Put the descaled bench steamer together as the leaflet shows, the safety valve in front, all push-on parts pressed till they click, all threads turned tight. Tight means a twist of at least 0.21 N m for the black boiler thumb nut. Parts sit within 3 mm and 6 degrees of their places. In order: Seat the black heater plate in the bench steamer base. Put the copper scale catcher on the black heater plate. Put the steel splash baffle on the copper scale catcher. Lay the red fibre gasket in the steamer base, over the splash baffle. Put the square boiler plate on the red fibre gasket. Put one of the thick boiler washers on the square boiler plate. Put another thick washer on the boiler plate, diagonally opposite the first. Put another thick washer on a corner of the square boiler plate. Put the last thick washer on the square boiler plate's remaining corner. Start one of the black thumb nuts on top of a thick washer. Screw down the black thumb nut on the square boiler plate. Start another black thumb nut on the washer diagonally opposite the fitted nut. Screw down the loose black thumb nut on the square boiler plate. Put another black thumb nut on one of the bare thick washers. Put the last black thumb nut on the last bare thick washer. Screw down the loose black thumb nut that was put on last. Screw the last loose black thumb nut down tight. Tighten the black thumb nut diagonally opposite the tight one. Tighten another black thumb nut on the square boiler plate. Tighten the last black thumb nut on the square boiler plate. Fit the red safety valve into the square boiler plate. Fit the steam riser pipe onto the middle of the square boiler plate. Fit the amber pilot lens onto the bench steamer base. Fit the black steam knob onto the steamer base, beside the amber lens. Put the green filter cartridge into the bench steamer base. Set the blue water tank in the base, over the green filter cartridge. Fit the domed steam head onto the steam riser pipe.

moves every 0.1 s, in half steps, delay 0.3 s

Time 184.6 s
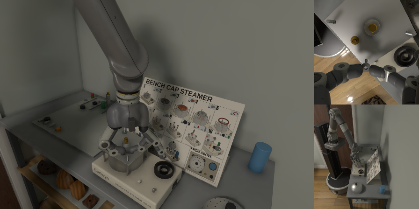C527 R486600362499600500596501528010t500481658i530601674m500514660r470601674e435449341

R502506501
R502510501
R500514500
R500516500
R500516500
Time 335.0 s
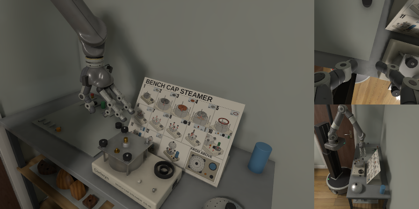C527 R451592414500600499598500479036t500470676i530624657m500529678r470625657e399448377

R480508557502418501500
R477510557502416501500
R480510557502416501500
R480510557500418500500
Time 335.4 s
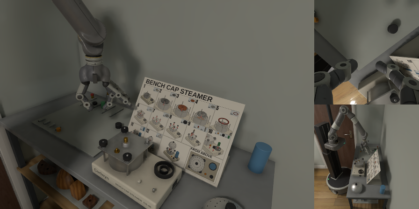C527 R447595426500600499591501541036t500470676i530624657m500529678r470625657e402451380

R480512557501418498500
R480512557503418500500
R481512555502418501500
R480512557502418501500
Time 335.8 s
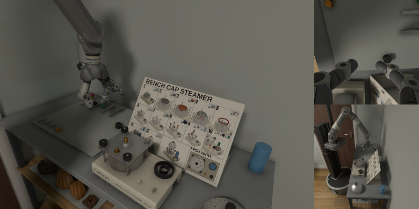C527 R443597438500600499555501584036t500470676i530624657m500529678r470625657e405454383

R479514558502416501500
R478514555500416500500
R478514555500418500500e512528526
R480514557502418501500
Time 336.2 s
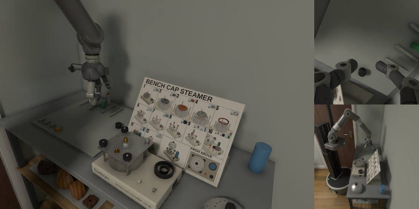C527 R438600452500600499485501599036t500470676i530624657m500529678r470625657e411460389

R479514558502416501500
R480516557503416500500
R480516557503418500500
R480516557500418500500
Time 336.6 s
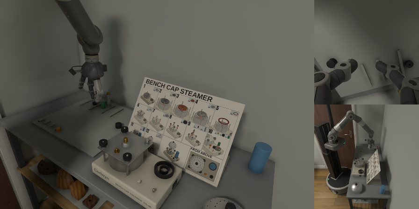C527 R433603464500600499429500570036t500470676i530624657m500529678r470625657e415467395

R480518557500418500500
R480520557502418501500
R480520557503418500500
R478520555503418500500
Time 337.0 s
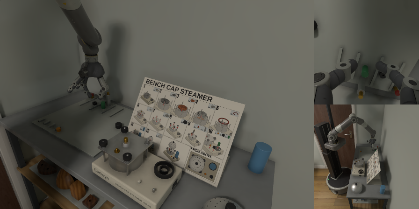C527 R429607477500600499401500513036t500470676i530624657m500529678r470625657e419477401

R478520553502422501500
R482520551502426501500
R485520545502434501500
R486520538501444498500
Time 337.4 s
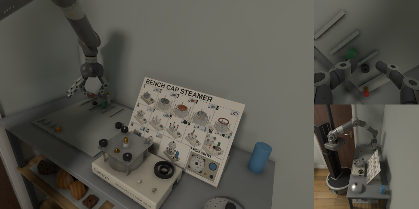C527 R424611489500600499412499453036t500470676i530624657m500529678r470625657e422488407

R488520529501458498500
R493520520503470500500
R495516512502482501500
hold
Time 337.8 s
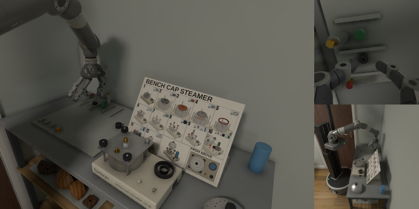C527 R422615497500600499437499422036t500470676i530624657m500529678r470625657e421496411

hold
hold
hold
hold
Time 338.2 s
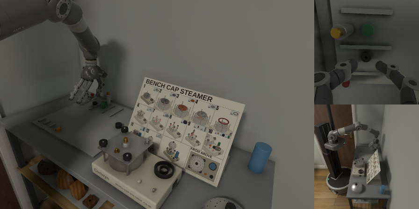C527 R421618499500600499447499415036t500470676i530624657m500529678r470625657e421501413

R502510501
R502520501
R500524500501500498500
R500522500
R500518500
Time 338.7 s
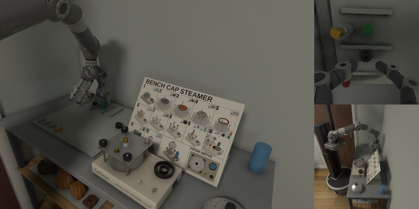C527 R421619499500600499446499416036t500470676i530624657m500529678r470625657e421503414

R501518498
R500518500
R500518500
R500514500
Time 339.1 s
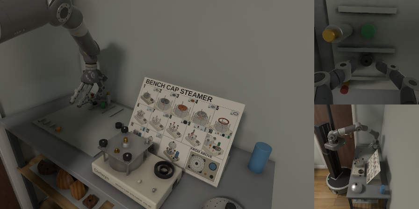C527 R421624500500600500446500416036t500470676i530624657m500529678r470625657e421505415

R501508498
R501504498
hold
hold
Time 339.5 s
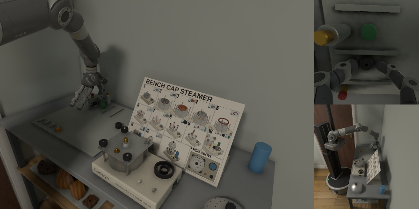C527 R421628500500600500446500416036t500470676i530624657m500529678r470625657e421507415

hold
R500498500t500505500m500495500
hold
Rm500495500
Rt500505500m500495500
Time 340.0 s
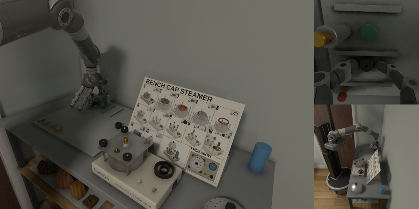C527 R421628499500600500446500416036t500470676i530624657m500528678r470625657e421507415

R500500500m500495500
Rt500510497i500497502m500483494r500497503
Rt500521491i500493506m500467484r500493506
Rt500525489i500492506m500462480r500493506
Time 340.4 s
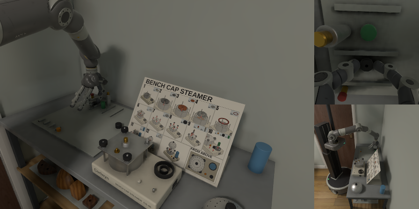C527 R421628500500600500446500416025t500475676i530624657m500523679r470625657e421507415

R500496500t500522490i500492506m500467483r500492506
R500490500t500520492i500492506m500469486r500492506
R500484500t500514495i500492505m500477491r500492506
R501482498t500509498i500492505m500484495r500492505
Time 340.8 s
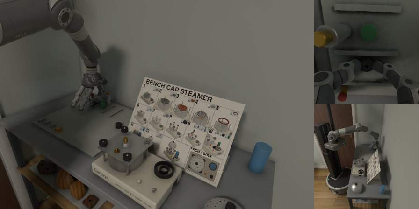C527 R421628500500600500446500416021t500477675i530617663m500521677r470618663e421507415

R501480498i500492505r500492505
R498476499t500509497i500492505m500484494r500492505
R497480500i500492505m500485495r500492504
R500490500t500509497i500492504m500486495r500495503
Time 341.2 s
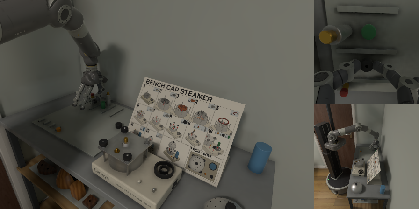C527 R421624499500600500446500416022t500476676i530606670m500522678r470607670e421504414

Rr500497501
Rr500497501
Rt500508497i500498501m500487495
R500492497r500496501
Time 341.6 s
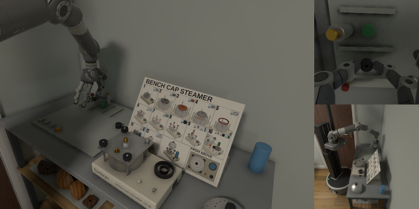C527 R421621500500600500446500416023t500476676i530597675m500522678r470600675e421503414

R502478494500502500500
R512466484500506500500
R523460467500512500500
R535460451499520502500t500509497m500485495
R547460437499526502500
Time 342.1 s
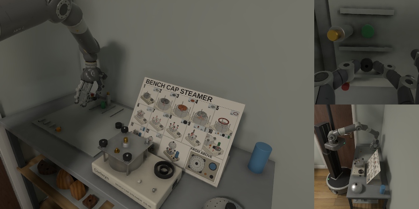C527 R421619499500600500445500416023t500476676i530595676m500522678r470594676e422499412

R554462422499530502500t500511497m500483494
R560464412500532500500t500513496m500480493e521428442
R566466406500536500500t500515495m500477491
R568468403497538500500t500516494m500475490
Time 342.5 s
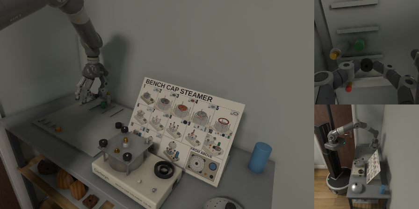C527 R430610487500600500432500426023t500476676i530595676m500522678r470594676e428485402

R570470401497538500500t500517493m500473488
R570472401499538502500t500518493m500471487
R570474401499538502500
R570476401497538500500
